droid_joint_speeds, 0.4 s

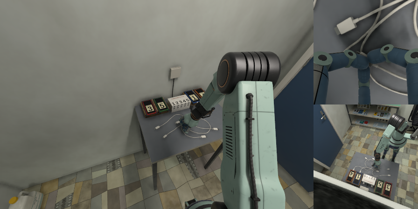R joints 25 35 113 54 24 70, 457 -149 20, 26 18 -95, -78 -54 -32, 5, tips 0 -4 129, 13 4 132, -13 4 132. Torso joints 279. Base. Camera 50 184 713, 68 -23 -70, -32 -95 0

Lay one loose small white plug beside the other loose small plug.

[0.00, -0.04, 0.01, -0.05, 0.02, 0.05, 1.00, 0.000, 0.000, 0.000, 0.000, 0.000, 0.000, 0.000, 0.000, 0.000, 0.000, 0.000, 0.000, 0.000]
